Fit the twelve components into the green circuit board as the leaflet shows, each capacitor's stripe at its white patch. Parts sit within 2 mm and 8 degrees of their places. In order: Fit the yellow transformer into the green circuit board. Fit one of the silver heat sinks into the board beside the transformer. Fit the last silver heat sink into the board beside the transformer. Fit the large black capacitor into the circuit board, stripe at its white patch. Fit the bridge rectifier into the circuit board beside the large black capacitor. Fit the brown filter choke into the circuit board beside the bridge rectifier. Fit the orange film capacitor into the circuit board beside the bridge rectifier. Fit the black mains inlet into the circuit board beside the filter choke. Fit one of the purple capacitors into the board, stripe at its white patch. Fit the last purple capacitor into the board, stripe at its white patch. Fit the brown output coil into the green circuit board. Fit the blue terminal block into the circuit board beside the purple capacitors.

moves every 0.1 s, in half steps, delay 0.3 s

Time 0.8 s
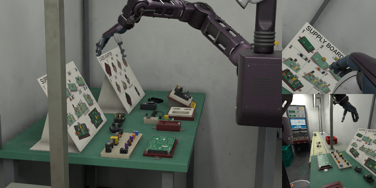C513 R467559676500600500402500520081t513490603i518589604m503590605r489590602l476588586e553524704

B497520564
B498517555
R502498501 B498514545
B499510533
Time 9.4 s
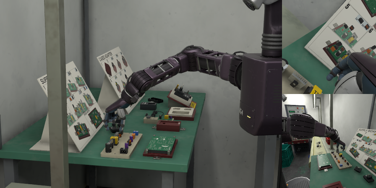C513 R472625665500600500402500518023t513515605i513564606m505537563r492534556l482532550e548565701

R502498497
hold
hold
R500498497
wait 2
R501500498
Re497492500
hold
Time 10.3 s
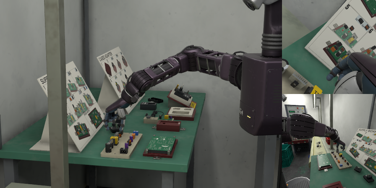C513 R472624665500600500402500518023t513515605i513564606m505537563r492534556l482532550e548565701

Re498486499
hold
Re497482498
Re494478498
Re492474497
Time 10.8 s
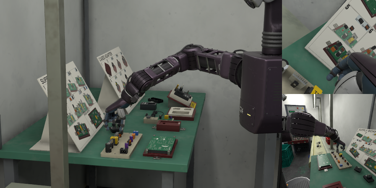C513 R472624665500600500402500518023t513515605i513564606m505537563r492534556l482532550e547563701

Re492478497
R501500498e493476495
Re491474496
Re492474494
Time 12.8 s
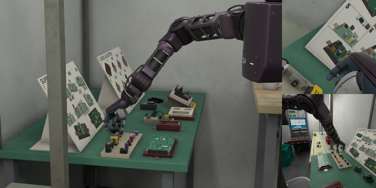C513 R472625665500600500402500518023t513515605i513564606m505537563r492534556l482532550e536537693

Re492482484
Re490484483
Re492484484
Re493486483
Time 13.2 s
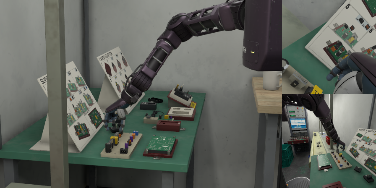C513 R472625665500600500402500518023t513515605i513564606m505537563r492534556l482532550e533533690

Re494488484
Re497490488
R501498498e498494489
Re499494492
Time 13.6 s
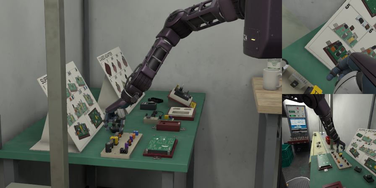C513 R472625665500600500402500518023t513515605i513564606m505537563r492534556l482532550e532530686

R501496498e499494492
Re500496493
hold
hold
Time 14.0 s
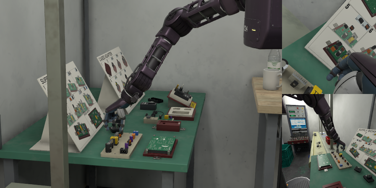C513 R472625665500600500402500518023t513515605i513564606m505537563r492534556l482532550e531529685

Re500498497
hold
hold
hold
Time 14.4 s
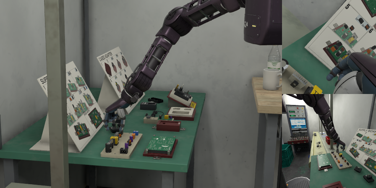C513 R472625665500600500402500518023t513515605i513564606m505537563r492534556l482532550e531529683

hold
R500500500
R500504500
R499510502502502501500
R500514503
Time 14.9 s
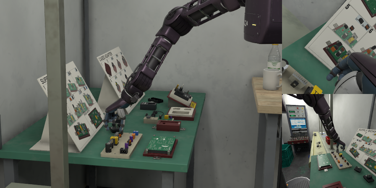C513 R472625665500600500402500518023t513515605i513564606m505537563r492534556l482532550e531528683

R502516501
R503516500
R501516498
R501516498
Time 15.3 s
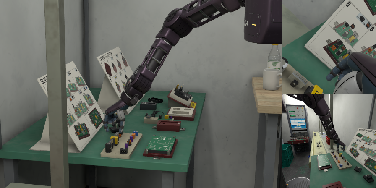C513 R472627666500600500402500519023t513515605i513564606m505537563r492534556l482532550e531531681

R501518498
R501520498t500506500i500494500
R501518498
R501510498i500494500
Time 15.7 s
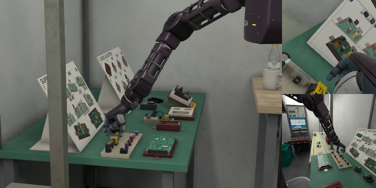C513 R472631666500600500402500519023t513515605i513564606m505537563r492534556l482532550e531534679

Rt500505500i500494500
R501500498t500505500i500494500
Rt500501499i500497499
Rt500505498i501493498m500500499r500500499
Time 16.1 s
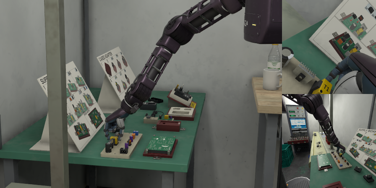C513 R472634666500600500402500519015t513520605i513559606m505537563r492534556l482532550e531536678

Rt501510497i502489497m500500497r500500497l501501498
Rt501513497i502488497
Ri501489497m500500497
R501490498t501513497i501489497m500500497r500500498l500500498
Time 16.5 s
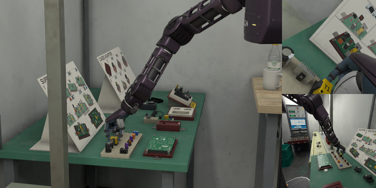C513 R472634666500600500402500519013t513521604i513556605m505537562r492534555l482533549e531536678

R501476498r500500498
R517462500m500500497r500500498l500500498
R544456500e521460547
R578462497m500500498r500500498l500501498e536462556
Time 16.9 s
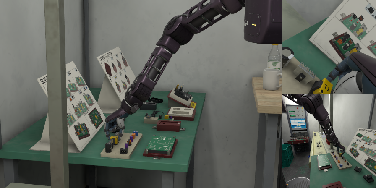C513 R472632666500600500402499519012t513521604i513556605m505537558r492534552l482533547e531535679

R606474497m500500498r500500498e551472556
R623486497e562482551
R630494497m500501498r500501498l500501498e561492541
R623502497e552498530
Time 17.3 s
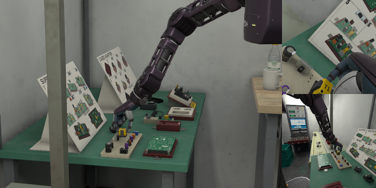C513 R485625666499600501402499519012t513521604i513556605m505537555r492534550l482534545e538528689

R606510497e539500521
R577518496
R544526497r500501499
R520524497500502500500
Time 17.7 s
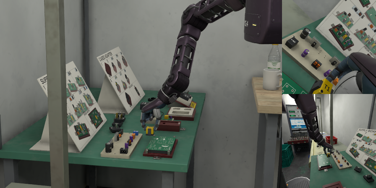C513 R507625666499600501402499519013t513521604i513556605m505538553r492535548l482535543e547526695

hold
R501502498
R501500498
hold
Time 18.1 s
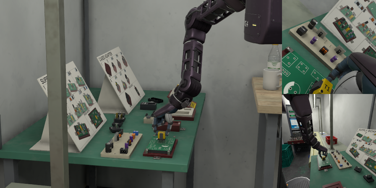C513 R516629666499600500402499520013t513521604i513556605m505538553r492536547l482535543e550529696

hold
R500502497
R500504497500500497500
R501504498
R500504500
R501504498
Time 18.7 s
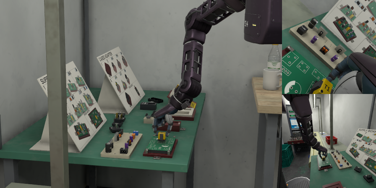C513 R516630666500600500402500520013t513521604i513556605m505538553r492536547l482535543e550530695

R500504497
hold
hold
hold
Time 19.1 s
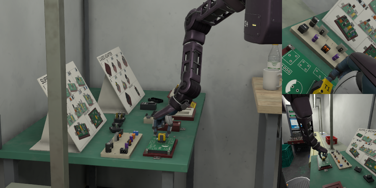C513 R516631666500600500402500520013t513521604i513556605m505538553r492536547l482535543e550530695

R501502498
R501504498t502509498i501491498
Rt500503499i500497499
Rt500499500i500501500
Rt500497500i500503500
Rt500496500i500504500
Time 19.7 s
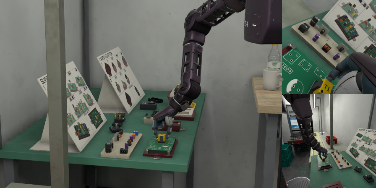C513 R516632666500600500402500520013t513521604i513556605m505538553r492536547l482535543e550531695

hold
Rt500499500m500499503r500500501l500499502
R501498498i500501500m500499506r500499503l500499503
Rm500499506r500497504l501498504
Rm500500505r500499505l501499504
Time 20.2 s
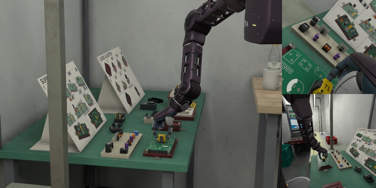C513 R516632666500600500402500520019t513517604i513561605m505538553r492536547l482535543e550531695

Rm500500504l500500503
Rm500500502r500500503l500500502
Rm500500501
Rm500500501r500500502l500500501
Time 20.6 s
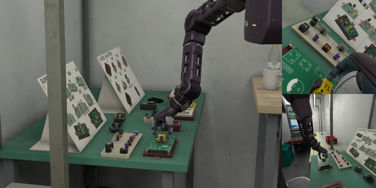C513 R516632666500600500402500520019t513517604i513561605m505536560r492533551l482533547e550531695

R497490500l500500501
R492472501
R468462507
R428468518
R390478527t500505500i500495500
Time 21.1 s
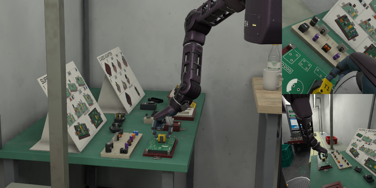C513 R516630666500600500402500520019t513517604i513562605m505536562r492534555l482533549e550529696

R365488534e452492478
R363496537500498500500i500495500e441500465
R370502535t500499500i500499500e438510456
R401512525t500504499i500494498m500500499e449520454
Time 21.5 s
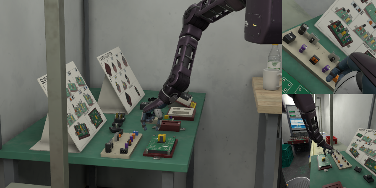C513 R503625669500600500402500520018t513518604i513561605m505536562r492534555l482533549e548526696

R441522514500500503500t500502500i500498500m500501500e469528461
R474522506t500503499i500496499
R493512503t500506499i501493499m500500498r500500498l500500499
Rt500498500i500501500m500500501r500500501l500500501
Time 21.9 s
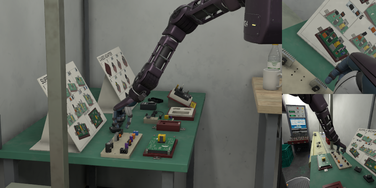C513 R477626676501600500402501519012t513522604i513556605m505536562r492534555l482533549e536528688

R503500500t500502500i500499500m500499500r499500500l501500500
Rt500498501i499505501m500500501r500500501l500500501
hold
hold
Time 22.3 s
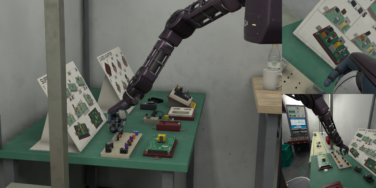C513 R473629677500600500402500519006t513525603i514551604m505537562r492534555l482533550e534531684

R501504498
R501510498
R502514497
R502516497t500505500i500496500
R501512498
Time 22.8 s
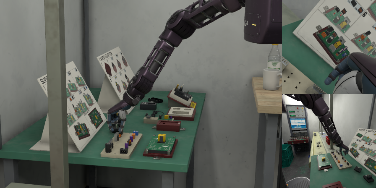C513 R473630677500600500402500519009t513524604i513555605m505537562r492534555l482533550e534531684

R501508498i501495500
Rt500504500i501495500
Rt500504500i501495500
Rt500504500i500495500
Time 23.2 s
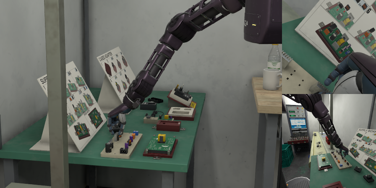C513 R473633677500600500402500519004t513528604i513552605m505537562r492534555l482533550e534534682

Rt500503499i500496499
Rt501508497i501492497m500500498r500500498l501500498
Rt501512495i502489494m500500497
Ri502489495r500500497
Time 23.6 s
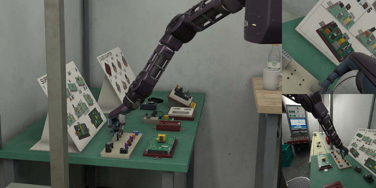C513 R473633677500600500402500519000t513530605i514549606m505537562r492534555l482533550e534535682

R501490498t501513496i502488496m500500497l500500498
R501472498t501512496r500500498
R519460491m500500497r500500498l500500498
R550456482
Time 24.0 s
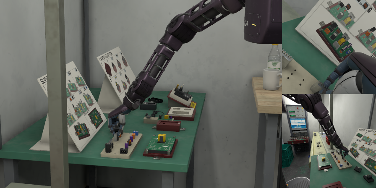C513 R473633677500600500402500519000t513531604i513547605m505537560r492534553l482533548e534535682

R584464469m500500497r500500498l501501498e540462551
R612476457e545472544
R620492453i502488495m500500498r499500498l500500498e546490533
R610504456
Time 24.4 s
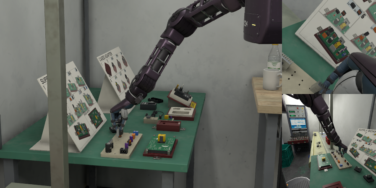C513 R477627675500600500402500519000t512531604i513547606m505537557r492534551l482533546e537529688

R582516468m500501498r500501498l500500499
R550528479500500497500
R523528489
R508514496
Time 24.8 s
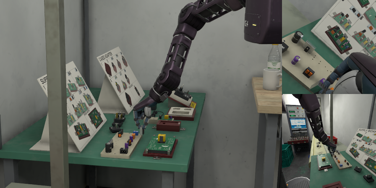C513 R500624667499600500402499519000t512531604i513547605m505537554r492534549l482534544e546525695

hold
Rr499501499l500501499
hold
hold
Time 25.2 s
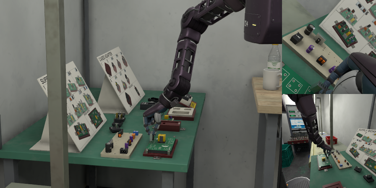C513 R506628665500600500402500519000t512531604i513547605m505538553r492535548l482534544e547529694

R500502497500504500500
R500504497501506498500
R500504497
R500504497500502500500
R501506498
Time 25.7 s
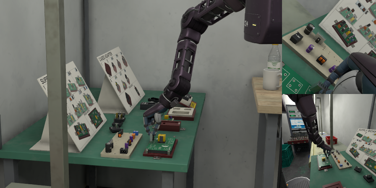C513 R506629665500600500402500521000t512531604i513547605m505538553r491536547l482535543e547529694

R501506498
hold
hold
hold
